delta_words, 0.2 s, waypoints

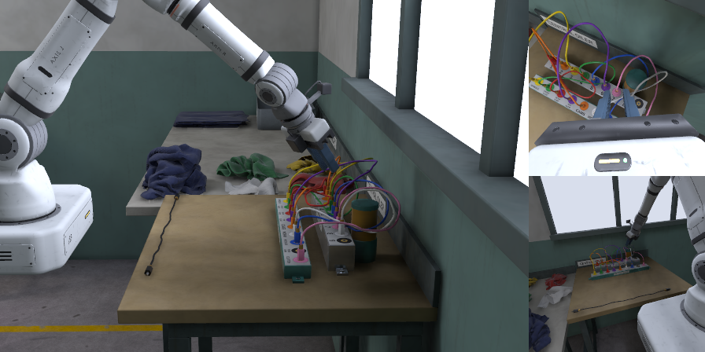R 141 352 1352, 52 81 27, 54 -7 -84, 22. Camera 1420, 0 27 96, 100 0 0

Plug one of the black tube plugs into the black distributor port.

R left 16 up 53 near 1 tipnear 2 ccw 2 tipright 1
